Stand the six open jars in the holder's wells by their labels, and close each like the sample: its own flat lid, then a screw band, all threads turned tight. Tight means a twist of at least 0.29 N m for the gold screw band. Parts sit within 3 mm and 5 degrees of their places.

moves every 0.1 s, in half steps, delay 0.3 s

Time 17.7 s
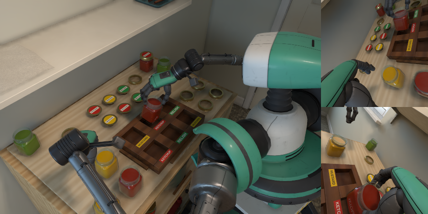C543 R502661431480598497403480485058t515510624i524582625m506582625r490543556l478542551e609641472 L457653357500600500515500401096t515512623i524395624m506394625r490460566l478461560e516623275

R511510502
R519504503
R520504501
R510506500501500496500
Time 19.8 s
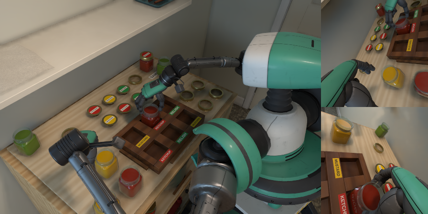C543 R498671431500600500401500485062t516508625i524585626m506584626r490543556l478542551e599639468 L457653357500600500515500401096t515512623i524395624m506394625r490460566l478461560e516623275

R507470545500504500500t499488500i500513500m500513500r500499504
R512478573502512502500t499484499i500516499m500516500r500497504l501498506
R515490595503520504500t500486499i500512499m500514500r500498505l500499503
R517496607503526506500i500507498r499500504l500500503e544492519
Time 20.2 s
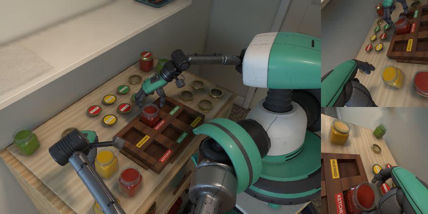C543 R499666436500600500401500486076t515501625i524593626m506592626r490542558l478541553e600637469 L457653357500600500515500401096t515512623i524395624m506394625r490460566l478461560e516623275

R518500609503530506500r500500504l500500502e543490517
R517502607503532506500r500500502
R517504607503530506500r500500502
R517504607505530505500r500500502l501500501
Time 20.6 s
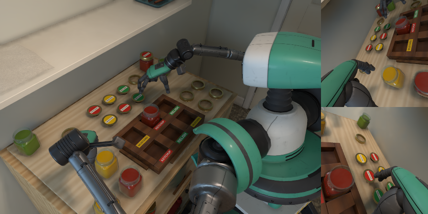C543 R503664457497600502400497504096t515488623i524603625m506606626r490541564l478540557e609636472 L458653357500600500515500401096t515512623i524395624m506394625r490460566l478461560e516623275

R517504607503530504500
R518504609503530506500
R517504607503530506500l500499501
R519504606503530506500e515494506
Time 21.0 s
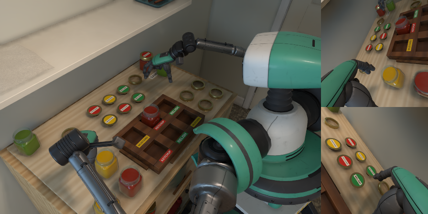C543 R507664483494600505405492529096t516488623i524601626m506606626r490540566l479540559e616636475 L458653357500600500515500401096t515512623i524395624m506394625r490460566l478461560e516623275

R517504607503530508500e509492505
R518504609501532508500e504494501
R517502605501530508500
R515504593501528508500
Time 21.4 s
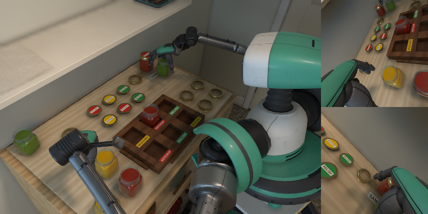C543 R510665506490599509414487549096t516488623i524601626m506606626r490540566l478539559e619636475 L458653357500600500515500401096t515512623i524395624m506394625r490460566l478461560e516624275

R513506579503524506500
R509504557503516504500
R506502536502510502500
R503502516500504502500
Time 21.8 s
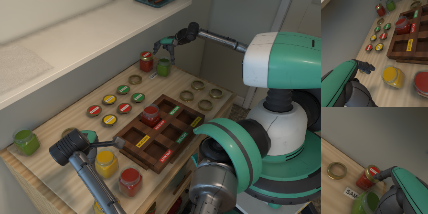C543 R513665523488599511424484563096t516488623i524601626m506606626r490540566l478539559e617636475 L458653357500600500515500401096t515512623i524395624m506394625r490460566l478461560e516623275

hold
hold
hold
hold
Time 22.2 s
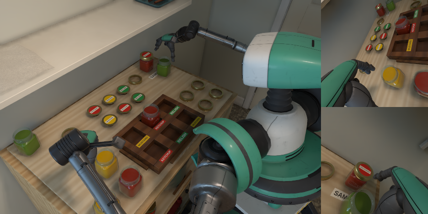C543 R514665528487598511427483566096t516488623i524601626m506606626r490540566l478539559e616636475 L458653357500600500515500401096t515512623i524395624m506394625r490460566l478461560e516623275

R498528500490500489500t499509502i500499500m500497500
R496552503482500479500t499514502i500493500m500491500
R494552501485500480500t500516501i500492499m500489499
R498532500490500487500t500511500m500489500
R502514500t500509500i500493499m500488500
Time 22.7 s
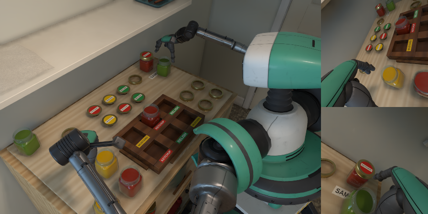C543 R514671528494600505426492567091t515495625i524598627m506603626r490540566l478539559e611636473 L458653357500600500515500401096t515512623i524395624m506394625r490460566l478461560e516623275

Rt500505500i500489500m500488500
Rt500506500i500489500m500489500
Ri500495500m500495500
Rt500499500i500499500m501500500
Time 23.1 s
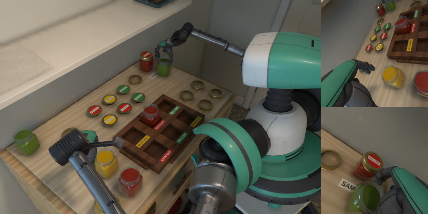C543 R514675528500600500426500567065t515508625i524587625m506587625r490540566l478539559e607636471 L458653357500600500515500401096t515512623i524395624m506394625r490460566l478461560e516623275

R500502500t501513499i499494500m500495499r500500498l501501499
Rt502527496i499487499m500488497r500500497l501500497
Rt503537493i499482498m499483496
Rt502534493i499483498m500485497r500500497l501500497
Rt502532494i499482498m500484497r500500497l501500497
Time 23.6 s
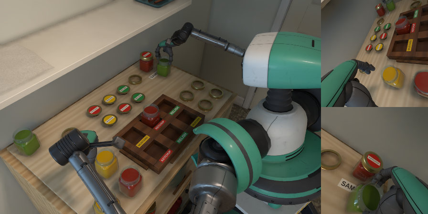C543 R514675528500600500426500567058t515510625i523583625m506582625r490540565l479539558e607636471 L458653357500600500515500401096t515512623i524395624m506394625r490460566l478461560e516623275

R500500498t502527495i499485498m500487497r500500497
R500492498t503524497i499487499m500488498r500500497l500500498
R499482494500498500500t503521497i499489499m500490498r500500497l500500498
R501470480500490500500t503518498i499490499m500491499
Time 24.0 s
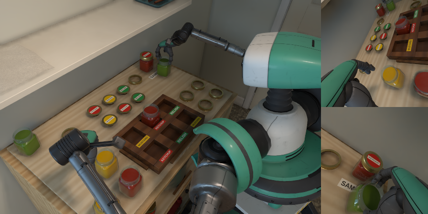C543 R514675528500600500426500567057t514511625i524582625m506582625r490540561l480539555e607636472 L458653357500600500515500401096t515512623i524395624m506394625r490460566l478461560e516623275

R507464456500480500500t502516498i499491499m500492499r500501498l500501498
R511466431500470500500e547492517
R514472411500464500500t500515498r499501498e551496516
R514476398500462500500r499501499l500501499e549500512 L502502498
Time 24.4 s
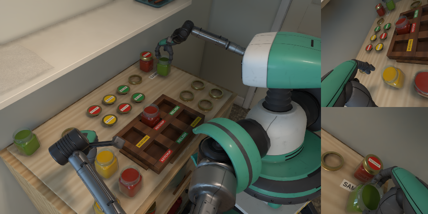C543 R514670523500600500421500562058t516510625i524583625m506582625r491540558l479539553e610636473 L457653357500600500515500401096t515512623i524395624m506394625r490460566l478461560e516623275

R513478395498464500500t500517498r499501499e542502509
R515482394498464500500e534504509
R515484394498462500500e527504506
R515484394498462502500r500502499l500501500e525504504
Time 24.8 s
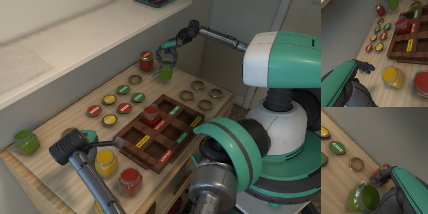C543 R517665503500600501408499539058t515509624i524582625m506582625r490541557l479541551e620636476 L458653357500600500515500401096t515512623i524395624m506394625r490460566l478461560e516623275

R515486394499464504500e525506502
R515490394499464506500e523508502
R515490394497464509500e518510501
R516494396499464508500e514512500
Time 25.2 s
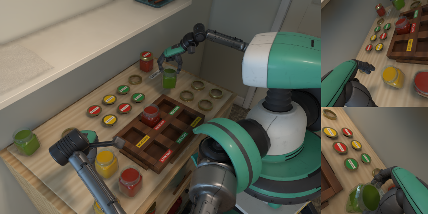C543 R520662481498600501401498514058t515509624i524582625m506582625r490543556l478542551e626638477 L458653357500600500515500401096t515512623i524395624m506394625r490460566l478461560e516624275

R516494396499464508500e510510498
R515494394499464508500e504510499
R515496394499464508500e500510500
R516498396501464508500e494510499
